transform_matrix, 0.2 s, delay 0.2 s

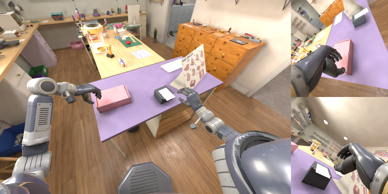R 477 -297 968, 84 29 -47, 44 16 88, 30, tips 15 24 124, 21 69 126, 4 70 125, -12 70 122, -27 73 109. L 519 219 981, 6 -6 -100, -70 71 -8, 30, tips 15 -24 124, 21 -69 125, 4 -70 125, -12 -70 122, -28 -71 109. Base. Head -10 49. Camera 110 -13 1428, 64 -11 -76, -17 -99 0
right matrix: -0.327 0.442 0.836 0.477 0.945 0.155 0.287 -0.297 -0.003 0.884 -0.468 0.968; gripper: 0.030; thumb: 0.015 0.024 0.124; index: 0.021 0.069 0.126; middle: 0.004 0.070 0.125; ring: -0.012 0.070 0.122; little: -0.027 0.073 0.109
left matrix: -0.707 -0.704 0.059 0.519 -0.707 0.705 -0.057 0.219 -0.002 -0.082 -0.997 0.981; gripper: 0.030; thumb: 0.015 -0.024 0.124; index: 0.021 -0.069 0.125; middle: 0.004 -0.070 0.125; ring: -0.012 -0.070 0.122; little: -0.028 -0.071 0.109
base: 0.000 0.000 0.000
head: -0.166 0.856

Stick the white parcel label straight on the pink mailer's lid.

right matrix: -0.331 0.442 0.834 0.476 0.944 0.157 0.291 -0.301 -0.002 0.883 -0.469 0.915
left matrix: -0.707 -0.705 0.059 0.519 -0.707 0.705 -0.057 0.219 -0.002 -0.082 -0.997 0.981; little: -0.027 -0.071 0.109
head: -0.164 0.856
